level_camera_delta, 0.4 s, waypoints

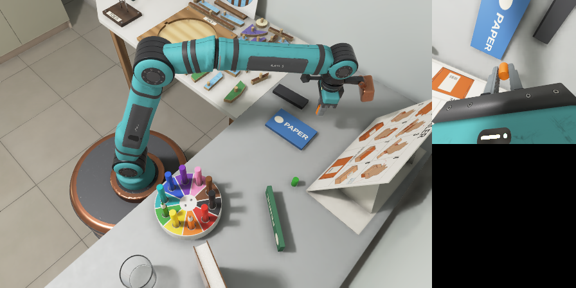R 363 901 728, -1 100 0, 5 0 100, 20. Base. Camera 1027, -1 84 54, 100 1 0

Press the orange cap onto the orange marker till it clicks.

R371464405499516500480
